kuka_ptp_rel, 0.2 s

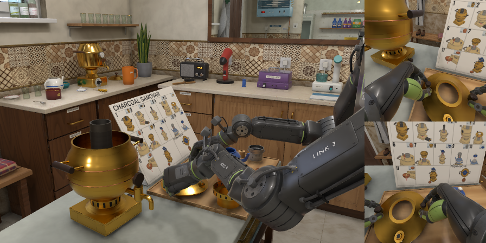R joints 8 32 -11 94 24 -49 60, 536 -297 807, 29 45 -85, 83 -55 -1, 8, tips 15 31 124, 15 64 126, 6 44 74, -10 40 66, -22 39 60. L joints 42 -6 -71 60 -7 -50 116, 558 -166 805, 25 -59 -77, -92 -39 0, 7, tips 15 -31 125, 15 -63 126, 6 -43 74, -10 -40 66, -21 -39 59. Torso joints 461. Base. Camera 250 688 1279, 30 -91 -28, -95 -32 0

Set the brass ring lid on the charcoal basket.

R: GRIP(4.2)
R: SET_thumb({thumb_x 0.0, thumb_y -3.7, thumb_z -0.8})
R: SET_index({index_x -0.2, index_y 1.8, index_z -0.5})
R: SET_ring({ring_x 0.0, ring_y 0.0, ring_z -1.1})
L: GRIP(0.0)
L: SET_thumb({thumb_x 1.0, thumb_y 0.0, thumb_z -0.7})
L: SET_index({index_x 1.1, index_y 0.8, index_z -0.6})
